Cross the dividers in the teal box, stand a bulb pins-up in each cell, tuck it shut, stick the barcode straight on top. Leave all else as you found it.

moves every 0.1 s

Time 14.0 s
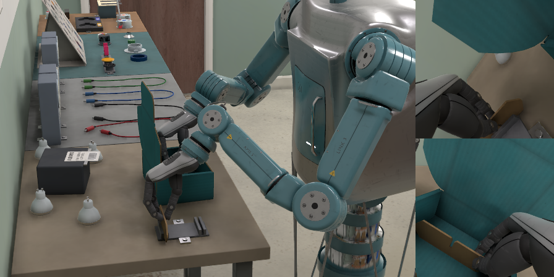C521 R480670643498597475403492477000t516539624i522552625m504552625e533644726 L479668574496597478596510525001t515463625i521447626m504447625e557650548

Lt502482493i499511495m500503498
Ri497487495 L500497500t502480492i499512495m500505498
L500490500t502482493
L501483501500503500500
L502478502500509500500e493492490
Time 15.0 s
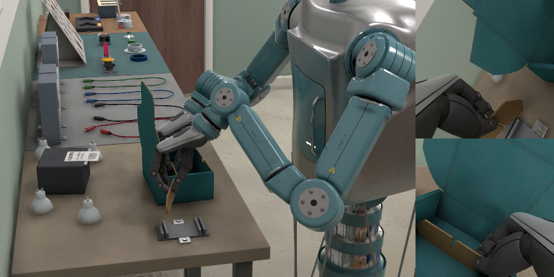C521 R480669643498597474403492477000t515539624i520552626m504552625e533644726 L484653580489597480599509492000t515460624i522448625m504446625e555646542

L516493523500519500500
L515494524500519500500
L513495525500519500500
L511495525500519499500
L509495526500519499500
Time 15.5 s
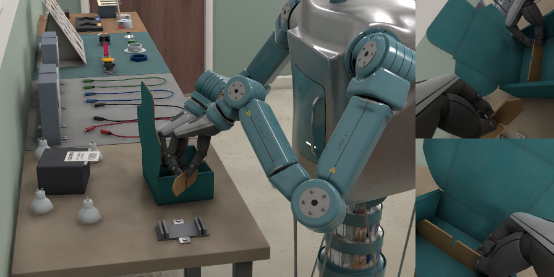C521 R480669643498597475403492477000t515539624i520552626m504552625e533644726 L491650593483597484591509459000t515460624i522448625m504446625e555646541

L506494526500519500500
L504494527500519500500
L501495527501519500500
L499495527501519500500
Rt502518492i500488494m501494497 L497495527500520500500
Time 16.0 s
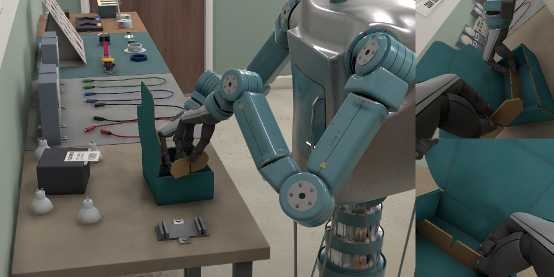C521 R480669643498597475403492477000t515539624i520552626m504552625e533644726 L493647607479597491571509430000t515460624i522448625m504446625e550644544

L494496527500520500500
L491497527500519500500
L490497526500519500500i498513494m501506497
L489498526500519500500
L487501528501518500500e480484508
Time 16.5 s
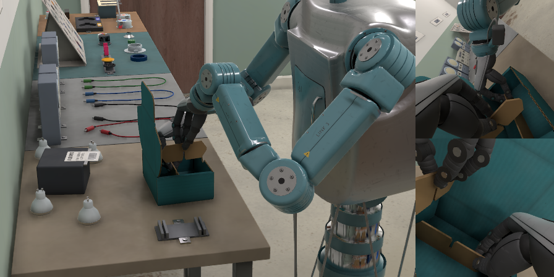C521 R480670643498597475403492477000t516539624i523551625m504552625e533644726 L488646622477597499542509410000t515460624i521448625m505446625e540639549

L487507525501513500500e483485505
L490517518500507500500
L494522511500502500500
L498520505
L499513501
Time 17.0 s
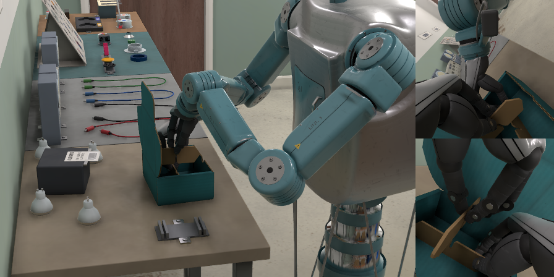C521 R480670643498597475403492477000t516539624i523551625m504552625e533644726 L484653631477597502531509405000t515460624i521448625m505446624e537637552

L500506499
hold
hold
L500500500
L500501500
L500503500501499499500
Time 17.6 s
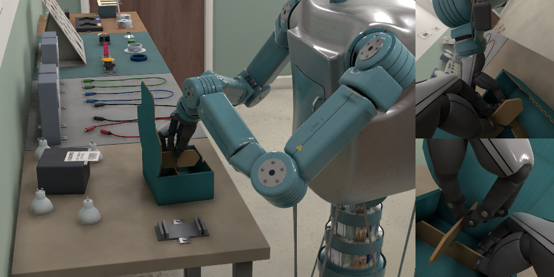C521 R480670643498597475403492477000t516539624i523551625m504552625e533644726 L484655630477597502531509405000t515460624i521448625m505446624e538638552

L500506501501499498500
L500508501501499498500
L500508501
L500509500
Rt502518493i497487494 L500509499
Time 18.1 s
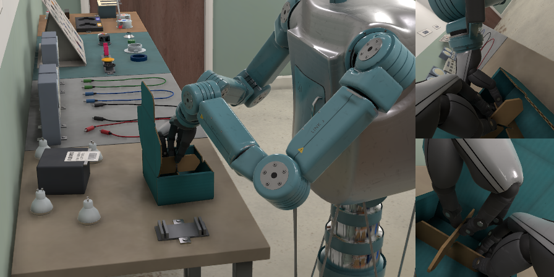C521 R480670643498597475403492477000t516539624i523551625m504552625e533644726 L484659631479598503532510406000t515460624i521448625m505446624e539639552

L500510499
L500511500500500499500
Ri500488495 L500511500
L500511500
L500510499
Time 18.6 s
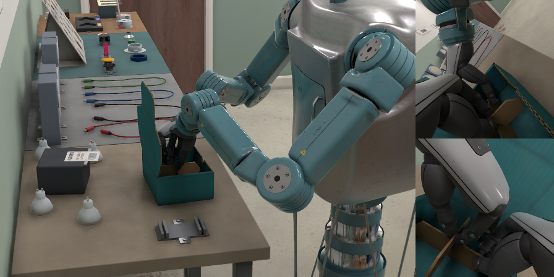C521 R480670643498597475403492477000t515539624i522551625m504552625e533644726 L484664631480598503532510406000t515460624i521448625m505447624e541641552

L500508500
L500507500
Lt504483493
hold
hold
L500505500t502491497i500506497m500503499
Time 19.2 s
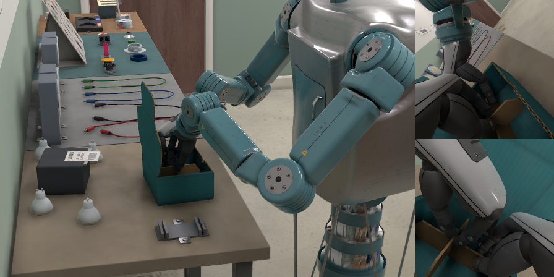C521 R480670643498597475403492477000t516539624i522552625m504552625e533644726 L484665631479598503532510406000t515460624i521448625m505447624e541641552

Ri497487494 L500503500t499500500i500501500m500501500
L500502500500500500500t500501500i500499500m500499500
L500501500t500502500i500499500m500498500
Rt503518493i501489495 Lt500503500i500499499m500497499
Lt500504500i500498499
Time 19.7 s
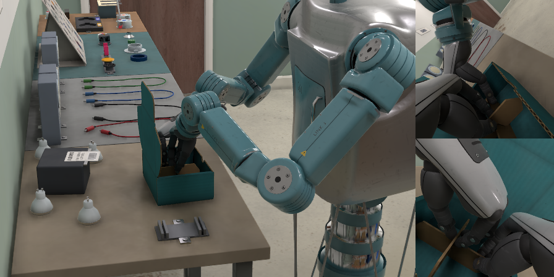C521 R480669643498597475403492477000t515539624i519552625m504552625e533644726 L484665631479598503532510406001t515461623i521446625m505444625e541641552

L500500500m500498500
Lt500504500
Ri498487495 Lt500504501
L500499500
L500495500
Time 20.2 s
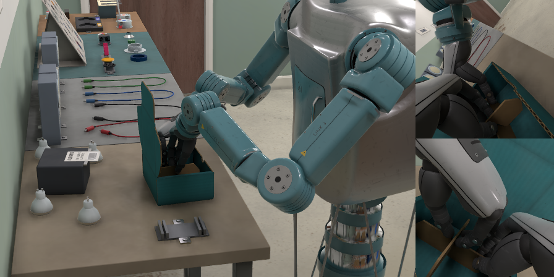C521 R480669643498597475403492477000t516539624i520552625m504552625e533644726 L484665631480598503532510406007t515466624i521444625m505442625e541641552

L500491500t500500501i500498500
Ri501488495 L501488500501499499500t500499500i500497500m500499500
L501489499503499498500i500497501
L502493498505497495500
L503498496507495492500
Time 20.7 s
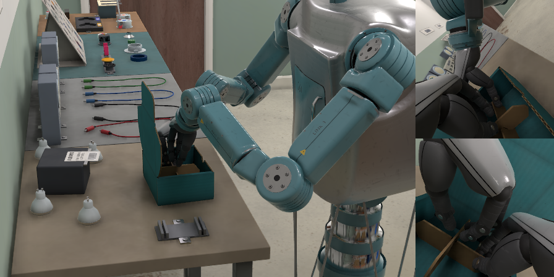C521 R480669643498597475403492477000t516539624i522552626m504552625e533644726 L485660630483598506535512407009t515465624i521441625m505441625e540640552

Ri498487494 L505501496508494490500
L505502496508495490500m499499501
L503503496506496493500
L502504497504497495500
L501507499
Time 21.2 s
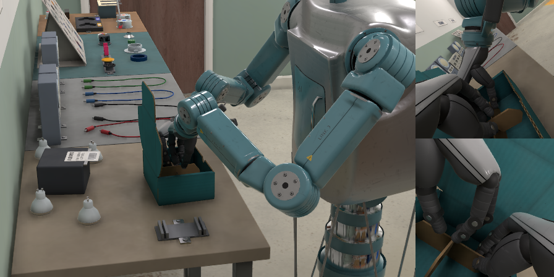C521 R480670643498597475403492477000t516539624i521551625m504552625e533644726 L487661629495599517544517412009t515465624i521441626m504441625e544643550

Rt501514495i499491496m500495498 L501510500
Rt500505499i499497499m500498500 L500512500
Rt500499500i500501500m500501500 L500512500
Rt500499500i500501500 L500510500
Rt500498499i500502499m500502499 L500508500
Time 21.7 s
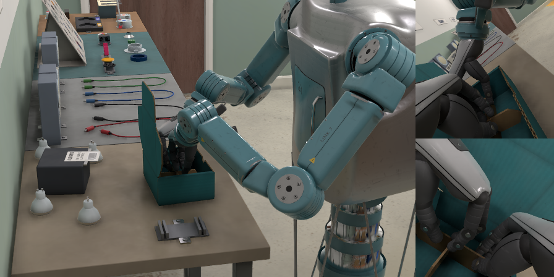C521 R480669643498597475403492477001t516537624i521553626m504553625e533644726 L487665629496598518545518412009t515465624i521441626m504442624e546644550

Rt500498500i500502500m500503500
Rt500495500i500507500m500506500 Lm501497502
Ri500507500m500506500
Rt500497500 L501506500m500496503
L501506500m500495504
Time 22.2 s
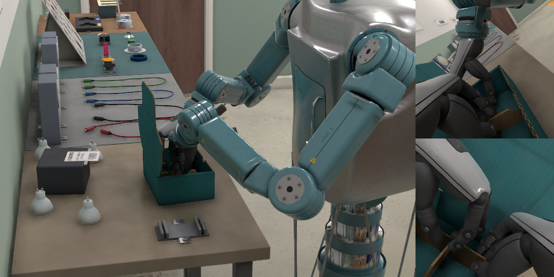C521 R480670643498597475403492477013t516532624i521560625m504560625e533644726 L487666629496598518545518412008t515465624i521441626m505443623e546644550

R499498500 L501503500
R499493500 L501497499m500494504
R499487500 L501488498
R500482501 L501476497m499495502
R498476507t499494500i500507500m500507500 L504471487500499500500t500506500i500494500m500495499
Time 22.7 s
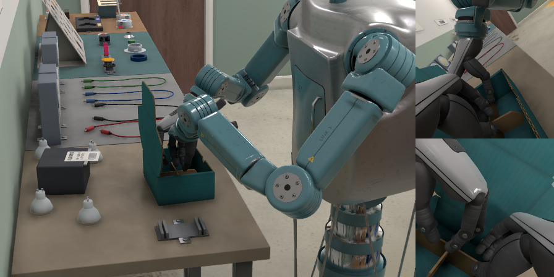C521 R480665643498597475403492477014t516532624i521561625m504561625e531643726 L488661628497598518545517412011t515465624i521441626m504437627e544643550

R495471516t499490500i500510500m500510500 L507476472498498501500t500512500i500489500m500491498
R494475525502496501500 L510485459497497502500m500493498
R496486532504489503500 L510494451496496502500
R497496535505484504500 L510501448496496502500
R496500535505483504500 L508503447496496502500i500499500
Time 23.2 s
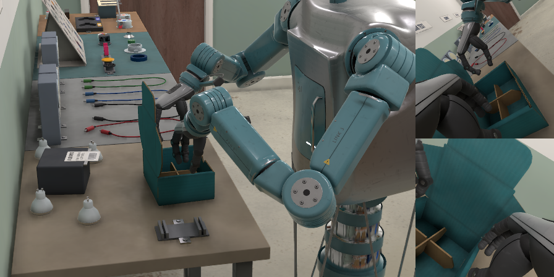C521 R477655656497598479407490464033t515523624i521571625m504570625e530632740 L492654607492599512549514414032t515477624i521430626m504429625e552639534

R491502533505483505500 L504504448496496502500
R484503530505483505500 L498503448496496502500
R476503525505483505500 L486503454496496502500
R470502519505483505500 L471504464496496502500
R467501514505483505500 L457504479496496502500
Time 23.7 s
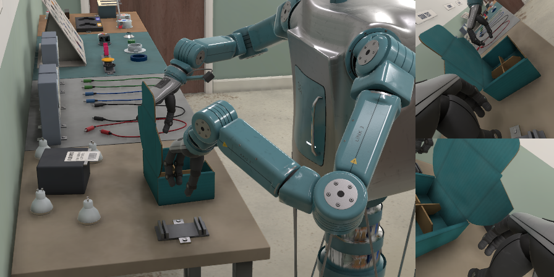C521 R468656671494599486424487436033t515523624i521571625m504570625e532616751 L487656582488599505555511417033t515477624i521429626m504429625e560634521

R465502511505483505500 L450504494496496502500
R465503507505483505500 L448504505496495502500
R465503503505482505500 L447503511496495503500
R464502500506482506500 L447502513496496503500
R464502498506482506500 L447502514496496503500
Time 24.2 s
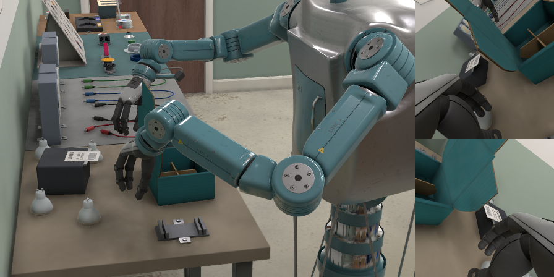C521 R451657674490599492446487417033t515523624i521571625m504570625e521619743 L463657582485599498561508421033t515477624i521429626m504429625e542631534

R465503497506483505500 L450503515496496503500
R465502497505483505500 L453504514496496503500
R466502497505483506500 L462504511497497502500
R468503498505484506500 L475504508498498502500
R474504499504488504500 L487503505498499502500
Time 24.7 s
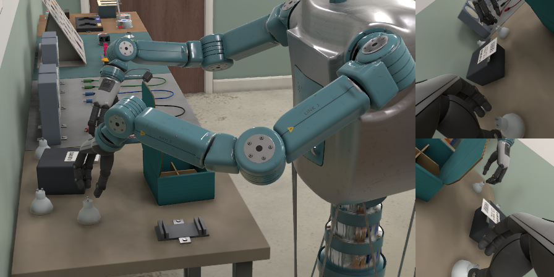C521 R431659673481598497479493403033t515523624i521571625m504570625e506619727 L439659588482598491565505424033t515477624i521429626m504429625e528623549

R483504500503492503500 L495502502
R491503500502495502500
hold
hold
hold
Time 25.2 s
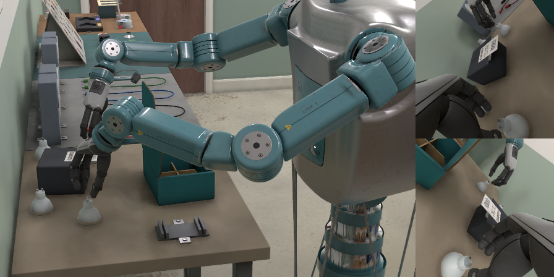C521 R426660673479598498487495401033t515523624i521571625m504570625e502618721 L438660589481598490565505425033t515477624i521429626m504429625e527623550

R500505500 L500504500
R501509500 L500508500
R501515500 L500515500
R501518500t501502500i500498500m500498500 L500518500t500498501i500504500m500503500
R501516500t501508500i500493500m500492500 L501517500t500493501i500509500m500508500
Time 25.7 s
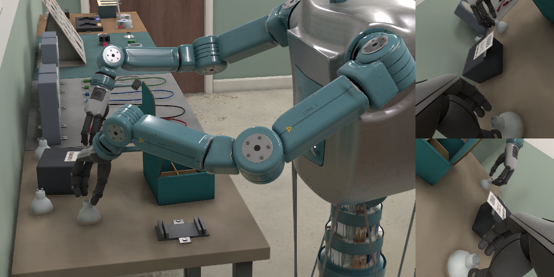C521 R426664673479598498487495401033t515523624i521571625m504570625e503620720 L438664589481598490565505425033t515477624i521429626m504429625e528625551

R500511500t500511500i500489500m500489500 L500511500t500489500i500513500m500512500
R500505500t500511500i500489500m500489500 L500505500t500493500i500504500m500505500
Rt500508500i500496500m500495500 Lt501494499i500504499
Rt500499500m500501500 Lt501491497i500506497m500500499
R500501500t501504498i499497498m500500499 L500501500t502487496i499509497m500503499
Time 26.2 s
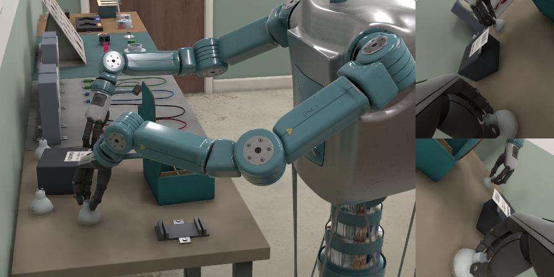C521 R426668673479598498487495401015t515531625i522562626m504561626e503621720 L438668589481598490565505425016t515469624i521438625m504438625e528626551

Rt501509496i499493497m500497498
Rt501511496i499492497m500496498 Li499510497m500503499
Rt501511497m500496499
R500497500
R501491500 Lt502488497
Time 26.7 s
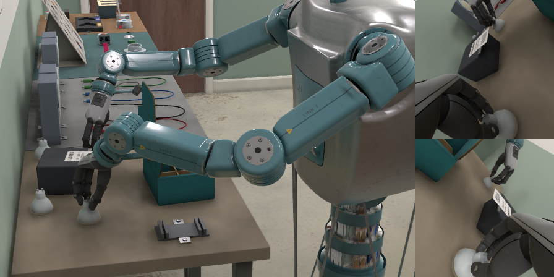C521 R426668672479598498487495401014t515532624i521561625m504560625e503621720 L438668589481598490565505425014t515468624i521439625m504439625e528626551

R508484501
R520479504
R534479506500499500500
R544482507500498500500e527494540
R550485507
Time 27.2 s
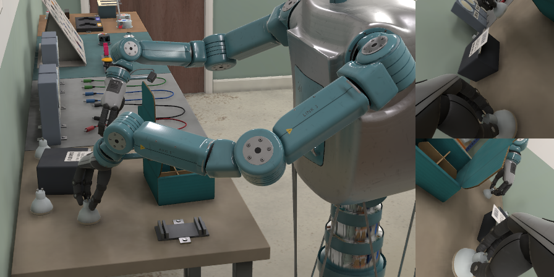C521 R439658675478598498488495401014t515532624i521561625m504560625e511619733 L438668589481598490565505425014t515468624i521439625m504439625e528626551

R551486506500498499500
R551486501499498499500
R550485495499498499500
R547485485
R541486474500498500500
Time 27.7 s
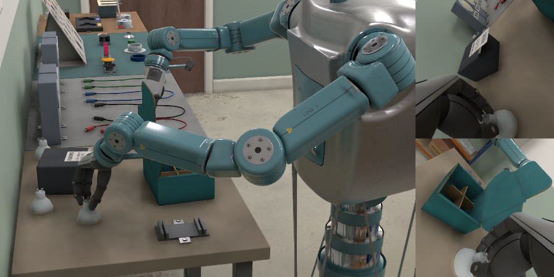C521 R463651674478598497491495401014t515532624i521561625m504560625e525612749 L438668589481598490565505425014t515468624i521439625m504439625e528626551

R536488465
R532490459500498499500
R529493456
R528498455499498499500
R526505459
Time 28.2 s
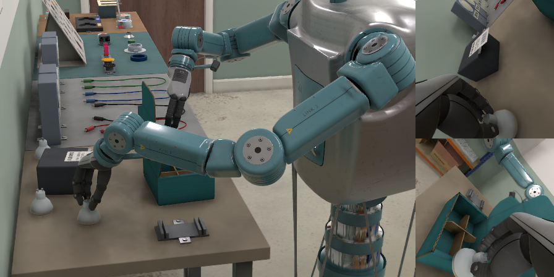C521 R481646655479598497493495400014t515532624i521561625m504560625e519619741 L438668589481598490565505425014t515468624i521439625m504439625e528626551

R522514465499498500500
R516519476
R508518488
R503512496
R501506500
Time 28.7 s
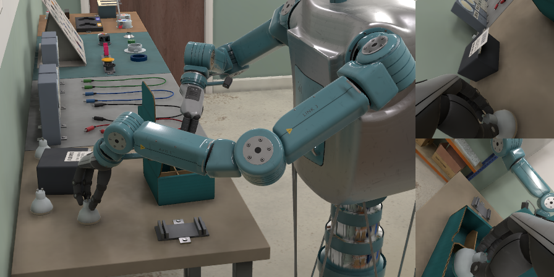C521 R489654641479598496495494400014t515532624i521561625m504560625e518627734 L438668589481598490565505425014t515468624i521439625m504439625e528626551

hold
hold
hold
R498504500
R497510500 L500499500
R498518500 L501494500
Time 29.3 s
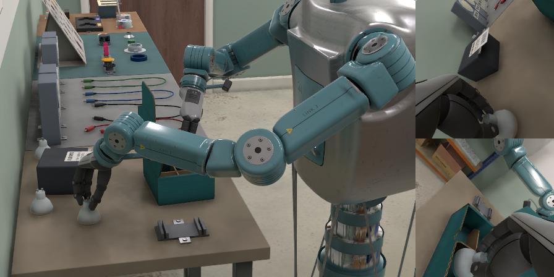C521 R489656642479598495495494400014t515532624i521561625m504560625e519627734 L438668589481598490565505425014t515468624i521439625m504439625e528626551

R499523500 L504488499
R500522500 L516482495
R501518500 L530480490
R501513500501500500500 L542483486500501500500
R500509500t500508498i500495499 L549487484501502499500
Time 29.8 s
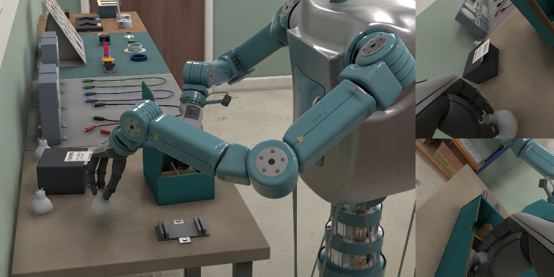C521 R489666642479598496495495400014t515532624i521561625m504560625e522630734 L449660585480597490565505424014t515468624i521439625m504439625e535629541

Rt500503500i500498500m500499500 L553490485
Rt500499500i500501500m500501500 L554491487500501499500
Rt500499500m500502500 L554491491500502499500
R500501500t500498500i500502500m500502500 L554490496
Rt500498500i500502500m500503500 L552488505500501499500
